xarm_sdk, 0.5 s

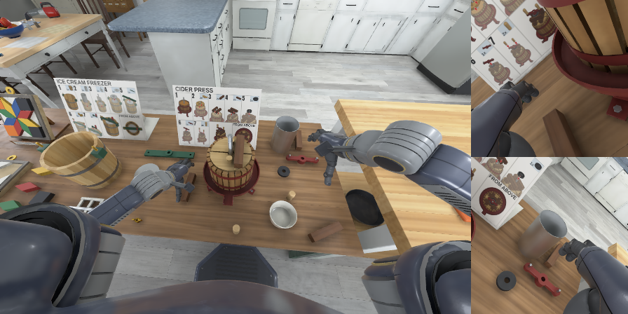R 402 -225 263, 0 0 -100, 100 9 0, 96, tips 15 -33 109, 21 127 109, 5 127 111, -13 128 107, -30 123 86. L 387 243 59, 0 0 -100, -100 7 0, 96, tips 15 37 106, 21 -130 107, 4 -130 108, -13 -131 105, -30 -124 85. Base. Head 5 54. Camera 104 6 671, 58 5 -81, 9 -100 0
right.set_servo_cartesian([401.7, -224.9, 263.3, 179.9, 0.1, 95.1])
right.set_gripper_position(850)
right.move_thumb(15.0, -33.1, 109.0)
right.move_index(21.1, 126.8, 109.3)
right.move_middle(4.5, 127.5, 111.0)
right.move_ring(-12.6, 128.0, 107.3)
right.move_little(-30.4, 123.1, 85.8)
left.set_servo_cartesian([386.9, 243.1, 58.5, -179.8, 0.2, -94.2])
left.set_gripper_position(850)
left.move_thumb(14.9, 36.5, 106.2)
left.move_index(20.8, -130.0, 107.0)
left.move_middle(4.2, -130.4, 107.9)
left.move_ring(-12.6, -130.8, 104.8)
left.move_little(-30.3, -124.1, 84.6)
base.move(0.0, 0.0, 0.0)
head.move(5.0, 54.4)

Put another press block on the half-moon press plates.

right.set_servo_cartesian([401.8, -224.9, 263.5, 179.9, 0.1, 95.1])
right.move_thumb(14.9, -33.2, 108.9)
right.move_index(21.0, 127.2, 110.1)
right.move_middle(4.5, 127.6, 110.9)
right.move_ring(-12.6, 128.2, 107.2)
right.move_little(-30.5, 123.1, 86.2)
left.set_servo_cartesian([386.6, 243.0, 22.8, -180.1, -0.3, -94.2])
left.move_thumb(14.9, 23.4, 116.9)
left.move_index(20.7, -113.5, 120.0)
left.move_middle(4.2, -114.6, 121.0)
left.move_ring(-12.6, -114.8, 117.4)
left.move_little(-28.4, -110.0, 98.2)
base.move(0.0, 0.1, 0.0)
head.move(4.9, 54.4)
